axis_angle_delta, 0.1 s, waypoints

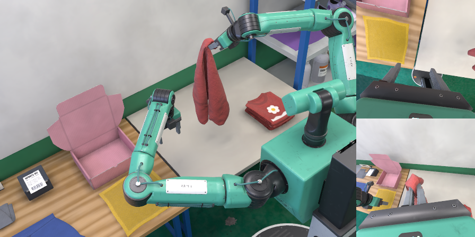R 578 29 1351, 72 25 -65, 33 -94 0, 8. L 519 318 1063, 0 0 -100, 1 -100 0, 80. Base. Camera -510 846 2243, 63 -36 -69, -56 -82 -9

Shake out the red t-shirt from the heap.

right position: 0.5 0.1 4.1; rotation: 0.27 -0.92 0.27 5.8; gripper: 0.8
left position: 0.1 0.0 0.0; rotation: 0.55 0.56 -0.62 0.6
base: 0.0 0.0 0.0
